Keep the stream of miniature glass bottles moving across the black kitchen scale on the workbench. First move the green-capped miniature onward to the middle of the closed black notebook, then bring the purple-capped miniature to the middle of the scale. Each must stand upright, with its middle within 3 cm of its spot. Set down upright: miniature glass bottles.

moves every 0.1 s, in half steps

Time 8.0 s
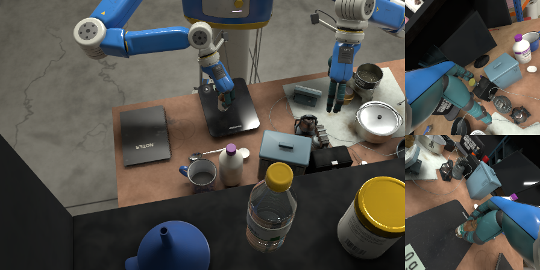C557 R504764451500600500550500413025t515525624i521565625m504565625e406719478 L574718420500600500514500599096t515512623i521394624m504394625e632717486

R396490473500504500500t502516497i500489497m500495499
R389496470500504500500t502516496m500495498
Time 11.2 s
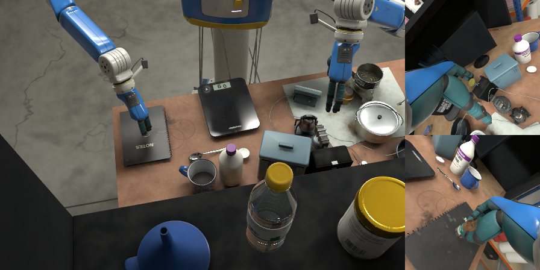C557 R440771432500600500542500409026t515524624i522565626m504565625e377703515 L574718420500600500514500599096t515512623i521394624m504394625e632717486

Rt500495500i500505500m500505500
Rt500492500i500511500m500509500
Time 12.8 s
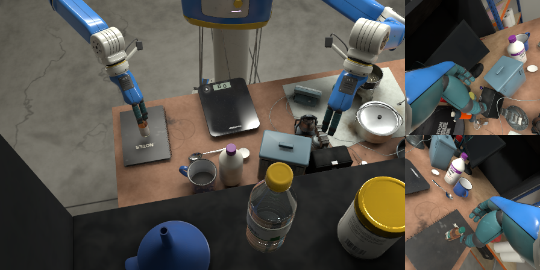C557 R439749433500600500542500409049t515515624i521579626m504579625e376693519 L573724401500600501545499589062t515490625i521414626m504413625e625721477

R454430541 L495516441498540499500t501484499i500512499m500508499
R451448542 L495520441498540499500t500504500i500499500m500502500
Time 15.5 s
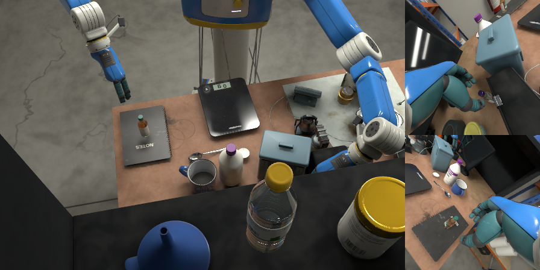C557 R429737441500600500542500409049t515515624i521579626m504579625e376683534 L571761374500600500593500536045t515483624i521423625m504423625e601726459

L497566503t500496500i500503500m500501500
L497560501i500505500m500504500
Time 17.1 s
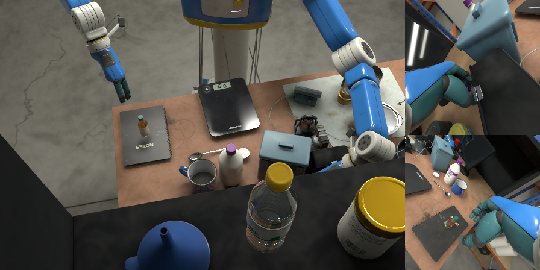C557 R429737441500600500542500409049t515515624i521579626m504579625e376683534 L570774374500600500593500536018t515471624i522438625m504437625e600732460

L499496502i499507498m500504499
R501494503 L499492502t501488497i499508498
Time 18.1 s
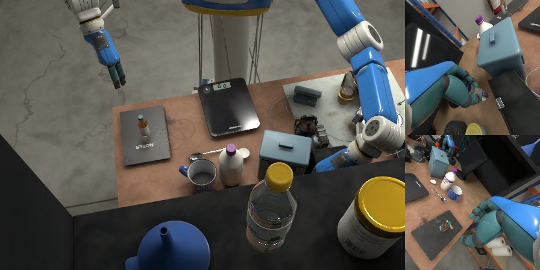C557 R429721441500600500542500409049t515515624i521579626m504579625e376667534 L570758374500600500593500536017t515470624i521438625m504437625e600717460

R501450503e500454496 L499450502e495450496
R501450503e499454497 L501450503e495450496
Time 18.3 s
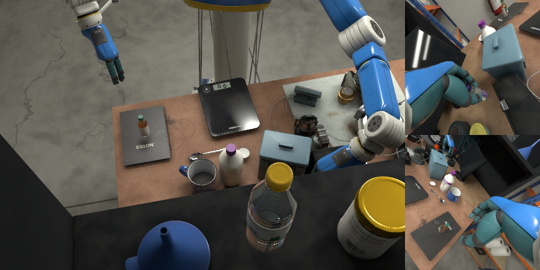C557 R429715441500600500542500409049t515515624i521579626m504579625e376663534 L570752374500600500593500536017t515470624i522438625m504437625e600712460

R501454503e499454497 L501454503e494452498
R501466503e500460496 L501464503e494458498
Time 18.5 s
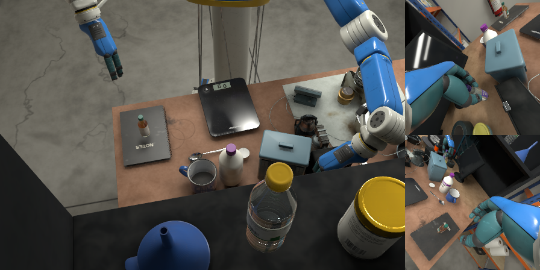C557 R429710441500600500542500409049t515515624i521579626m504579625e376658534 L570747374500600500593500536017t515470624i522438625m504437625e600707460

R501482503
hold
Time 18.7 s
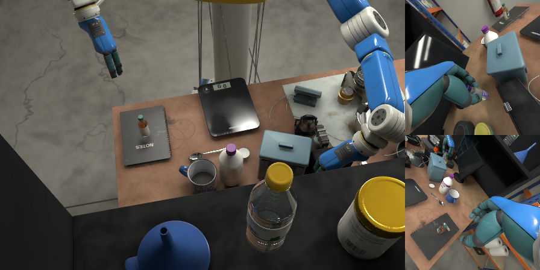C557 R429709441500600500542500409049t515515624i521579626m504579625e376655534 L570746374500600500593500536017t515470624i522438625m504437625e600704460

hold
hold
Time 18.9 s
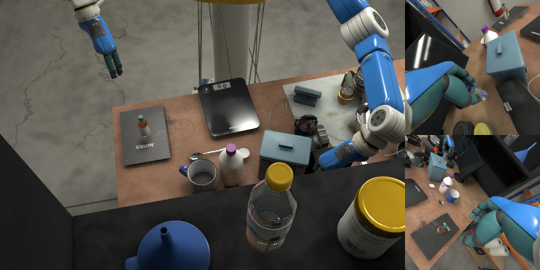C557 R429710441500600500542500409049t515515624i521579626m504579625e376655534 L570747373500600500593500536017t515470624i522438625m504437625e600704460

hold
L500494504
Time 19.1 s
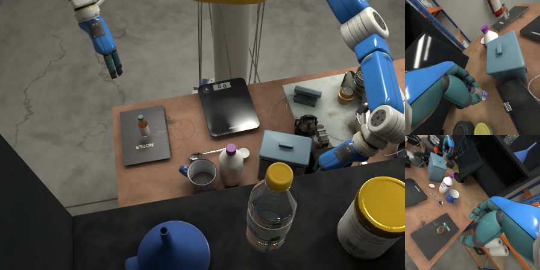C557 R429710441500600500542500409049t515515624i521579626m504579625e376655534 L570747373500600500593500536017t515470624i522438625m504437625e600704460

L500488504
L501476503
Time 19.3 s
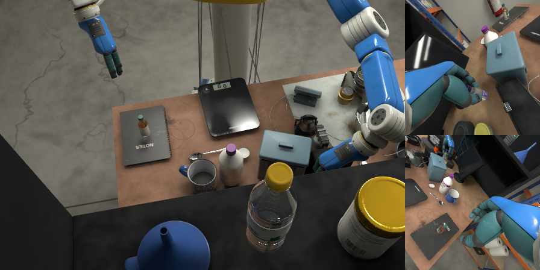C557 R429709441500600500542500409049t515515624i521579626m504579625e376655534 L570746374500600500593500536017t515470624i522438625m504437625e600704460

L501456503
L498434504
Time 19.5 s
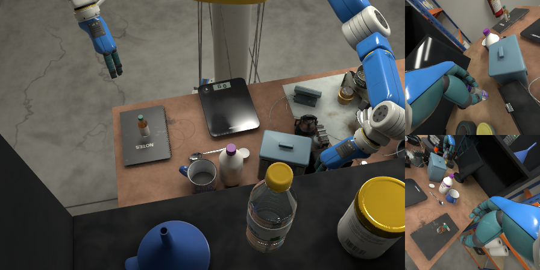C557 R429709441500600500542500409049t515515624i521579626m504579625e376655534 L570743374500600500593500536017t515470624i522438625m504437625e600703460

L491418516
L476410535
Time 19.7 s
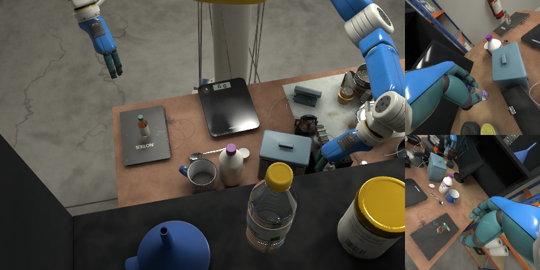C557 R429709441500600500542500409049t515515624i521579626m504579625e376655534 L570736374500600500593500536017t515470624i522438625m504437625e602701460

L457426560502498501500
L442456580
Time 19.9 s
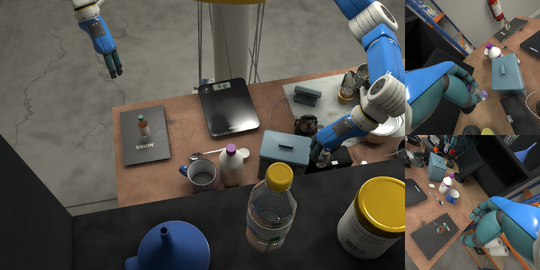C557 R429709441500600500542500409049t515515624i521579626m504579625e376655534 L566728379500600500593500536017t515470624i522438625m504437625e605701462

L433480591502496501500
L431494595
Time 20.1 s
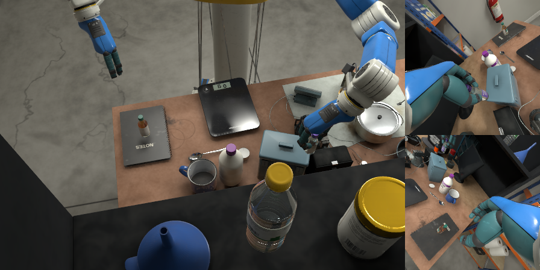C557 R429709441500600500542500409049t515515624i521579626m504579625e376655534 L558726390501600500593499538017t515470624i522438625m504437625e608705466

L429498596499496502500
L429498596499496502500t503485495i499511496
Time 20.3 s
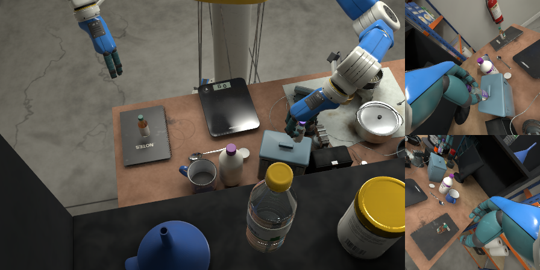C557 R429709441500600500542500409049t515515624i521579626m504579625e376655534 L551726399501600499592500539017t515470624i522438625m504437625e611709470

L429498596501496503500
L429498596502496501500
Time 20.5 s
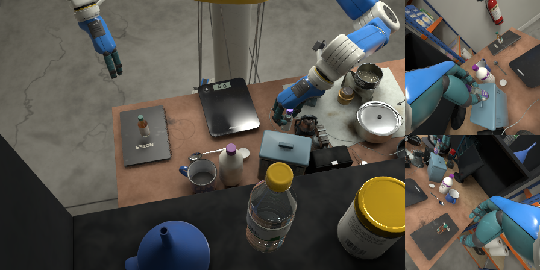C557 R429709441500600500542500409049t515515624i521579626m504579625e376655534 L544726408500600499591500540017t516470624i522438625m504437625e612712473

L427498595502496501500
L429498594500496500500
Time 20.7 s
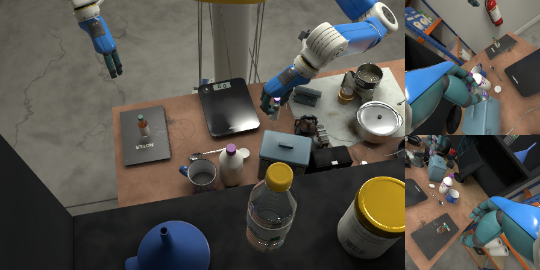C557 R429709441500600500542500409049t515515624i521579626m504579625e376655534 L536726417500600500591500542017t516470624i522438625m504437625e612714475

L429498596502496501500
L429496596502494501500
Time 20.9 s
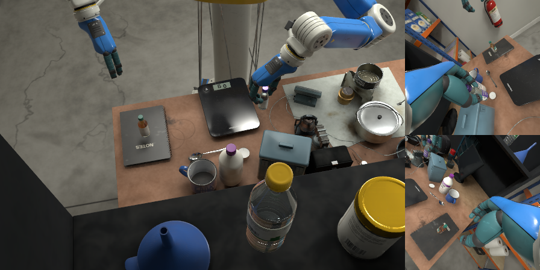C557 R429709441500600500542500409049t515515624i521579626m504579625e376655534 L531726424501600500590500543017t516470624i522438625m504437625e612716476

L429498594
L432504593499496502500
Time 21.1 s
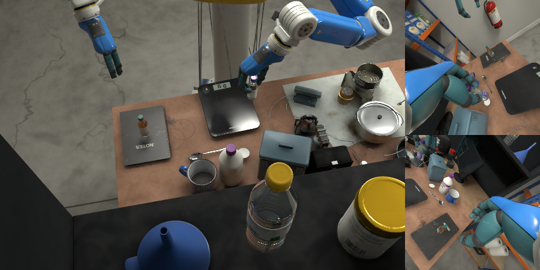C557 R429709441500600500542500409049t515515624i521579626m504579625e376655534 L522726435501600500589500545017t516470624i522438625m504437625e610718475

L433516591499496502500
L436534588500496500500
